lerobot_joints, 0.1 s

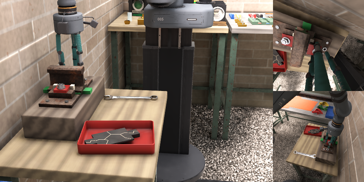R joints 9 40 43 100 -11 44 -32, 470 -318 147, -1 1 -100, -47 -88 0, 52. Torso joints 804. Base. Camera 1583 81 521, -92 -14 -37, -14 99 -1
{"j1.pos": 9.0, "j2.pos": 40.0, "j3.pos": 43.2, "j4.pos": 99.7, "j5.pos": -11.4, "j6.pos": 43.8, "j7.pos": -32.1, "grip.pos": 40, "t1.pos": 804.1, "forward.pos": 0.0, "left.pos": 0.0, "turn_left.pos": 0.0}

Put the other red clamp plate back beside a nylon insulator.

{"j1.pos": 8.9, "j2.pos": 40.2, "j3.pos": 43.7, "j4.pos": 99.8, "j5.pos": -11.1, "j6.pos": 42.9, "j7.pos": -32.0, "grip.pos": 33, "t1.pos": 804.2, "forward.pos": 0.0, "left.pos": 0.0, "turn_left.pos": 0.0}
